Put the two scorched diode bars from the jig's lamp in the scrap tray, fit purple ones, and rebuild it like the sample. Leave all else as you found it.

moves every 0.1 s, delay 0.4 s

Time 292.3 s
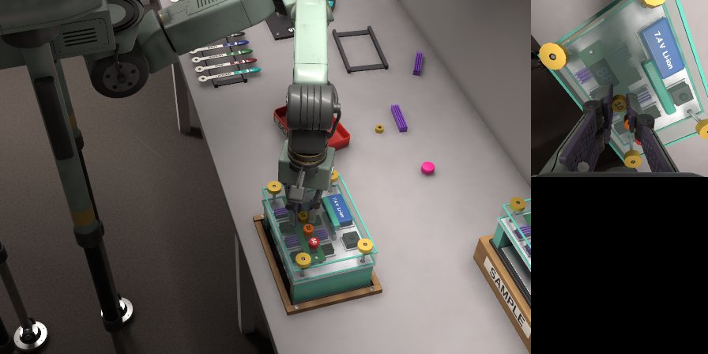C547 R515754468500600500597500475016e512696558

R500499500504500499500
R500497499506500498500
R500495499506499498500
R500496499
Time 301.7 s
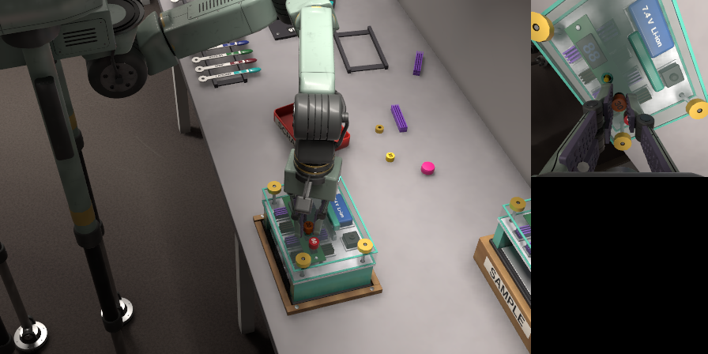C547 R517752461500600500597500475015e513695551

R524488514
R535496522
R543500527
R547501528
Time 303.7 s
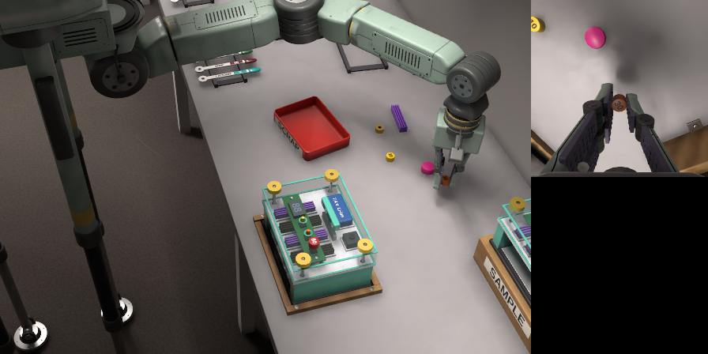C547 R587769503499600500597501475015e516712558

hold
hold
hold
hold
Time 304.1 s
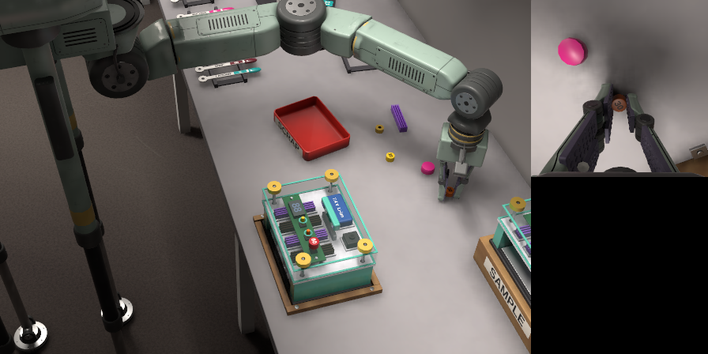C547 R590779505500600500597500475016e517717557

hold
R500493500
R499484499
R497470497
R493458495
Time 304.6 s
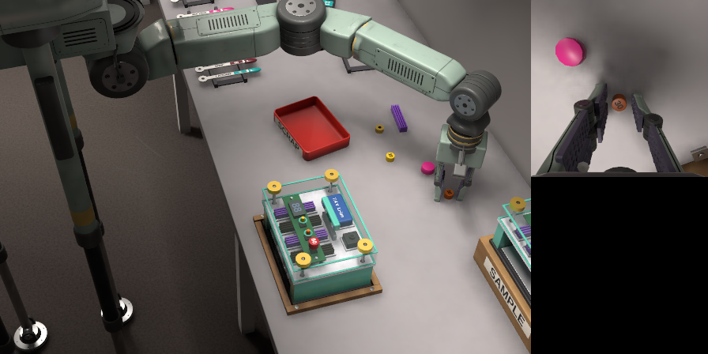C547 R590779505500600500597500475030e517718557

R486452490
R478456484
R472459479
R468464477
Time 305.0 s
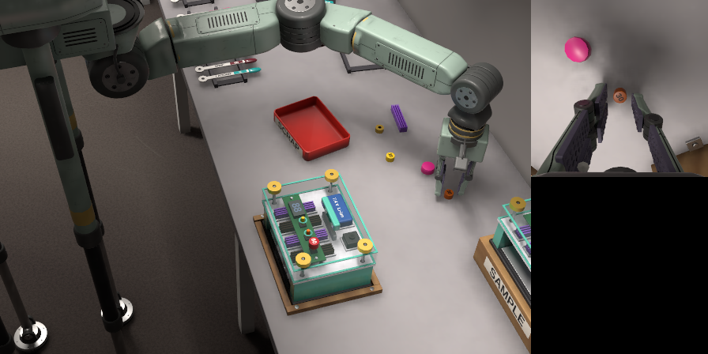C547 R590773504500600500597500475030e516715557

R463470474
R460478472
R459488470
R456496468
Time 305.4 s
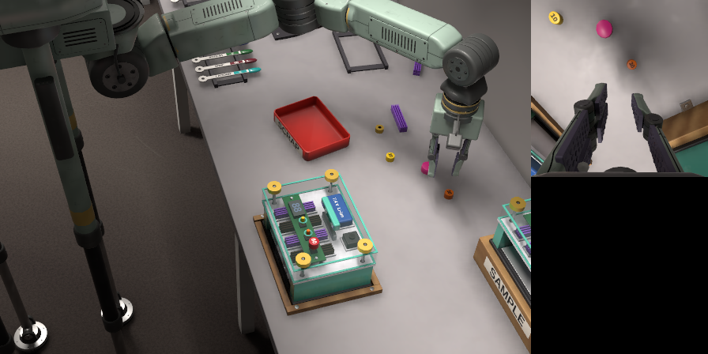C547 R581753498501600500597499475030e514704558

R455500467
R456500467
R455500467
R456501469
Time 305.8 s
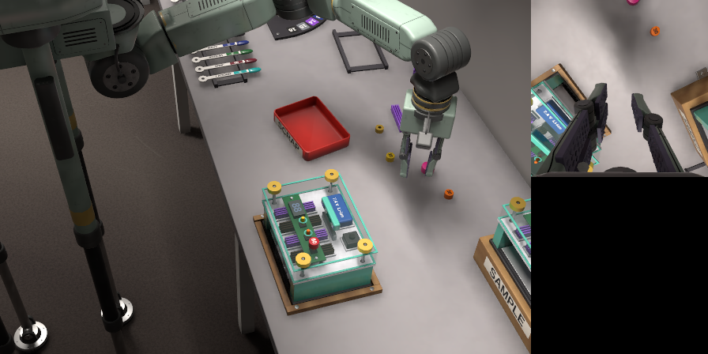C547 R564743486501600500597499475030e512698559

R456501468
R456500468
R459500470
R464502474
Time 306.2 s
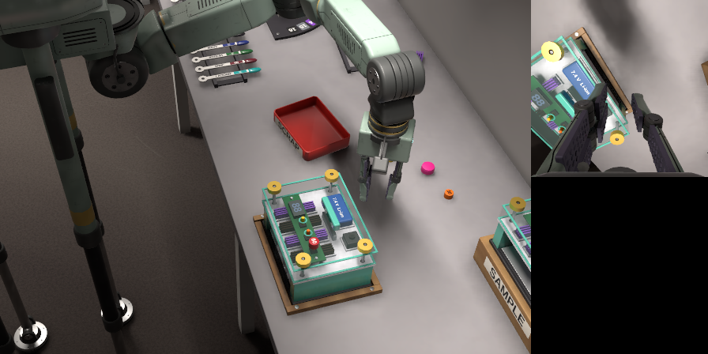C547 R545743472501600500597499475030e512695555

R475510482
R487517491
R495521496
R499520499
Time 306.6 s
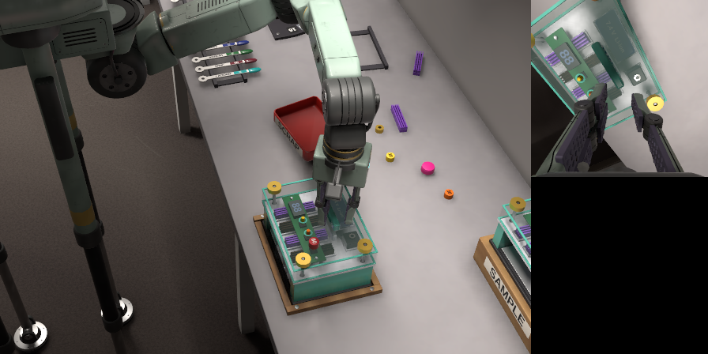C547 R526743459501600500597499475030e512693547

R500514500
R500508501
hold
R501501500
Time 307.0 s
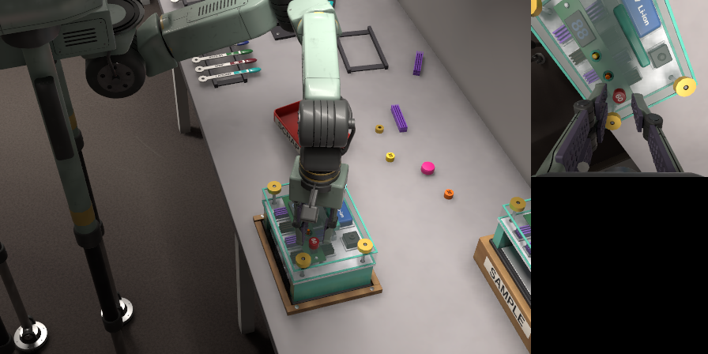C547 R519749454500600500597500475030e513694543

R501501500500500500480
hold
hold
hold
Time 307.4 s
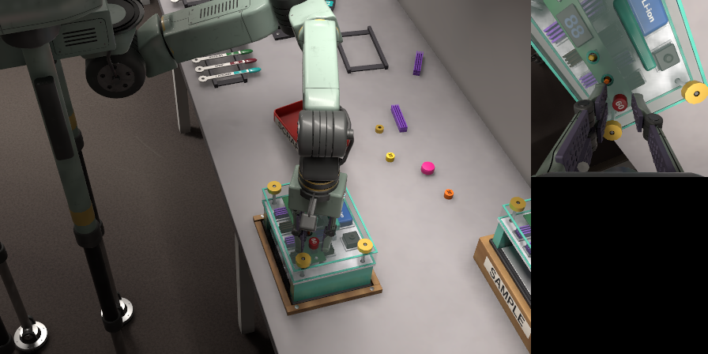C547 R519753454500600500597500475030e514696544

hold
R500501500
hold
hold
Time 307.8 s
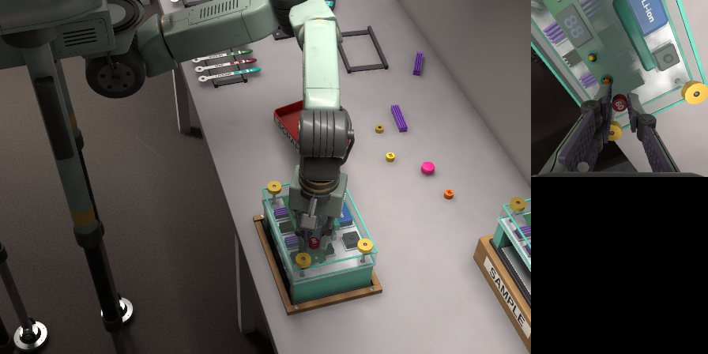C547 R519754454500600500597500475017e514696544

hold
hold
R500501500497500501500
R500502501494500502500
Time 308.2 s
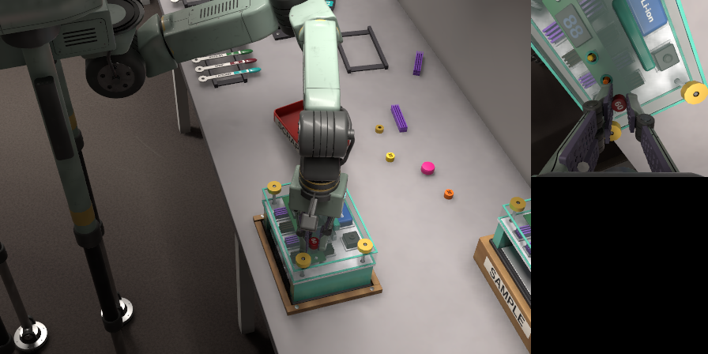C547 R519754454500600500597500475016e514696544

R500502501493500502500
R500503501495500501500
R500501500499500500500
R500499500504500499500
R500497499506500499500
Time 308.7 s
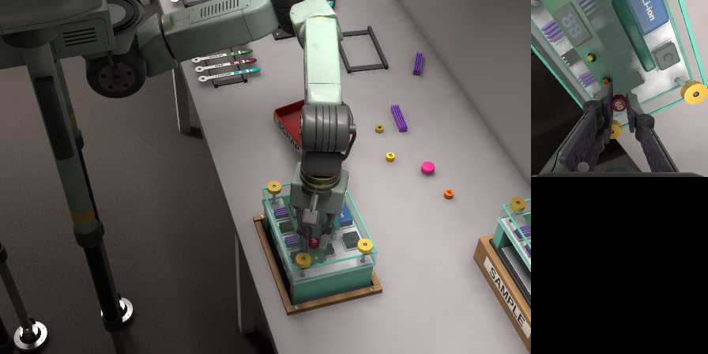C547 R519753454498600494597500475016e514698546

R500495499506500498500
R499496500504500499500
hold
R500500500
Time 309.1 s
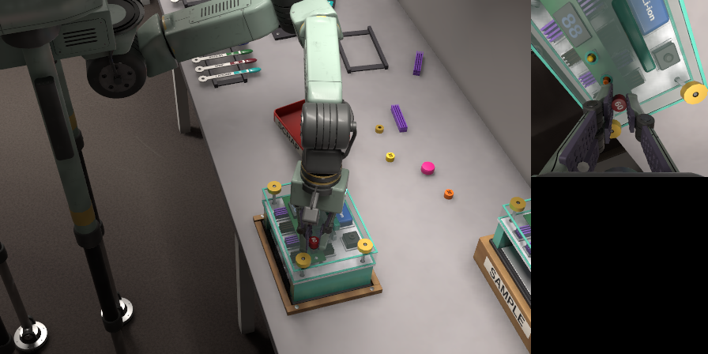C547 R519753454499600495597500475016e514698547

hold
R500499500
R500493500
R501486500
R505481499
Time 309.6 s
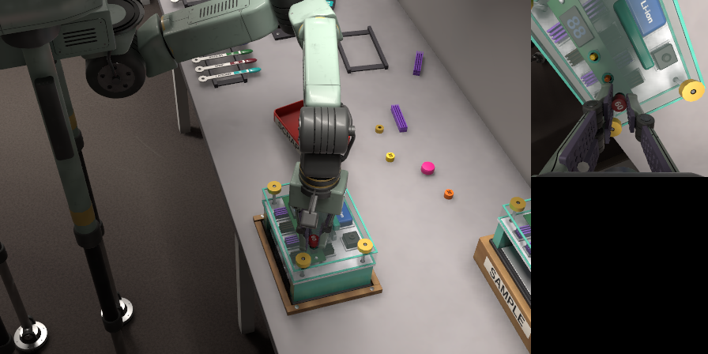C547 R519752454500600500597500475016e514696544

R512481498
R525488496
R538495493
R547500492
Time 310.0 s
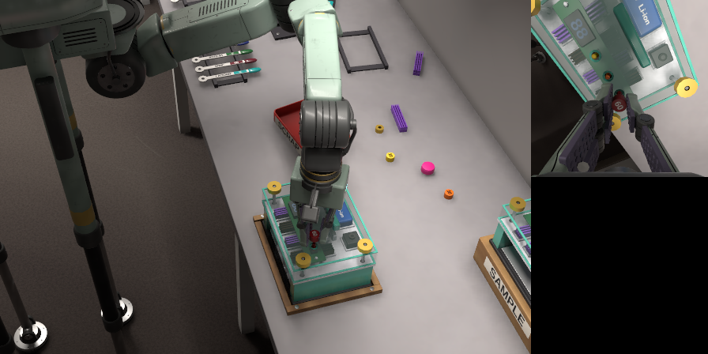C547 R519748454500600500597500475016e513694544

R553502491500500499500
R552507491
R551514491
R546525492
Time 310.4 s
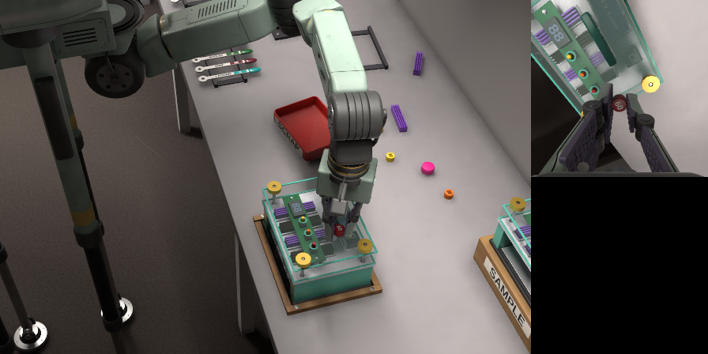C547 R532743451499600500597501475016e513694540

R540535494
R530543495
R521547496
R511545498
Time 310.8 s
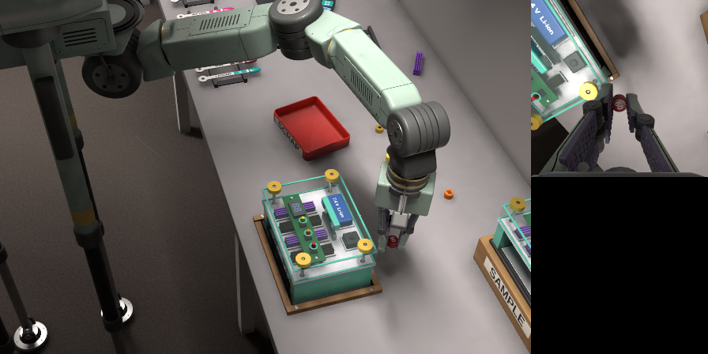C547 R554747448499600500597501475016e514698529

R503539499
R500532500
R500523500
R500516500
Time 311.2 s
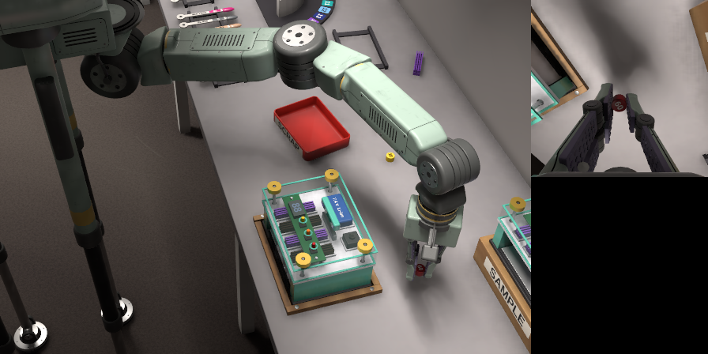C547 R565765446499600500597501475016e515708521

R500510500500500500514
hold
R500501500
hold
